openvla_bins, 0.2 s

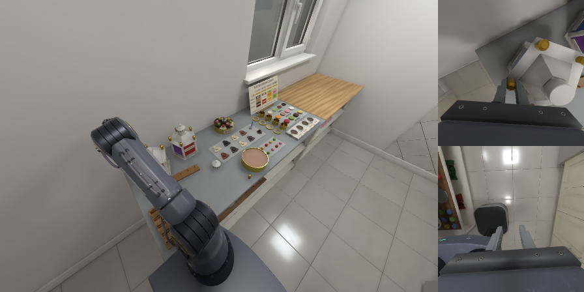R 452 396 289, 0 70 72, 68 53 -51, 35. L -479 63 825, -1 69 72, 98 -13 14, 18. Base. Head 47 46. Camera 796, 0 -69 -72

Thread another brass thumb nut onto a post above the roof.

128 128 128 128 128 128 82 128 128 128 127 189 190 34 128 128 128 128 128
